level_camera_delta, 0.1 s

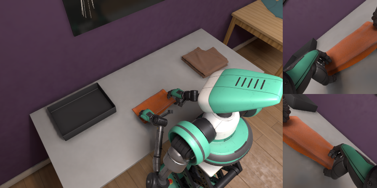R 217 1246 873, -15 98 11, -68 -19 71, 45, tips 15 17 124, 21 77 125, 4 77 125, -13 78 122, -28 80 109. L 38 1246 725, -9 98 17, 60 19 -78, 47, tips 15 -16 124, 21 -77 126, 4 -78 126, -13 -78 122, -28 -80 109. Base. Camera 1279, 0 80 60, 100 0 0

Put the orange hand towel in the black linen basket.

R500509500498500499501t500500500i500500500m500500500r500500500l500501500 L500509500499500499501i500500500m500500500r500500500l500500500 B500500500
